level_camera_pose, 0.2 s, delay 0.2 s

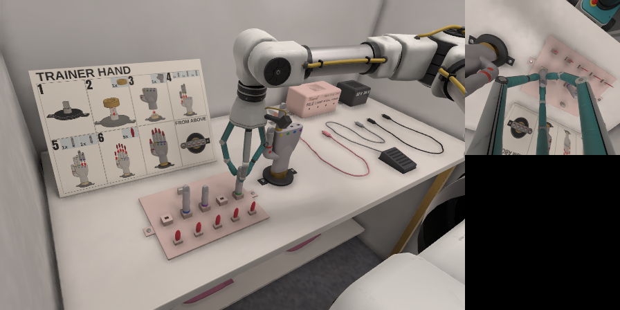R 59 443 571, 0 100 1, -86 0 -52, 16, tips 0 -13 200, 13 8 200, -13 8 200. Camera 525, 5 56 82, 100 -8 0
R515611393500600501414500448016t500500500i500500500m500500500

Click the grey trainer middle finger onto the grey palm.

R515611393500600501414500448011t500520491i474485487m525485487
